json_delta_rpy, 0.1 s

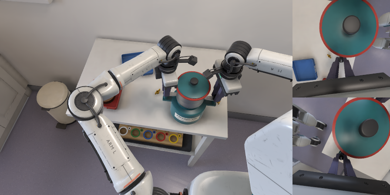R 485 23 153, 0 0 -100, 96 26 0, 18. L 495 229 154, 1 0 -100, -97 -26 -1, 18. Base. Camera 49 233 890, 48 9 -87, 10 -99 -5

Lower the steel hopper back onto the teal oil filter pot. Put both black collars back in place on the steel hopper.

{"right": {"position": {"x": 0.7, "y": 0.2, "z": 0.2}, "grip": 0.23}, "left": {"position": {"x": 0.1, "y": 0.0, "z": 0.6}, "rotation": {"roll": -0.1, "pitch": 0.2, "yaw": 0.0}, "grip": 0.23}}
